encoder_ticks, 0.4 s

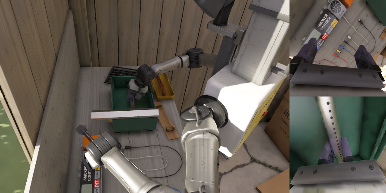R joints 67 17 -84 98 -124 72 -59, 510 55 83, 25 30 -92, 59 71 39, 21. L joints 64 129 -74 137 -70 50 -6, 240 483 249, 40 -23 -89, -20 -97 16, 94. Torso joints 324. Base. Camera -161 768 965, 47 -58 -66, -74 -67 6
2809,2237,1094,3162,642,2870,1377,21,2776,3513,1206,3608,1246,2613,1984,94,324,0,0,2048

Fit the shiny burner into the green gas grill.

2807,2237,1093,3159,640,2867,1376,0,2776,3512,1206,3608,1246,2614,1984,94,324,0,0,2048
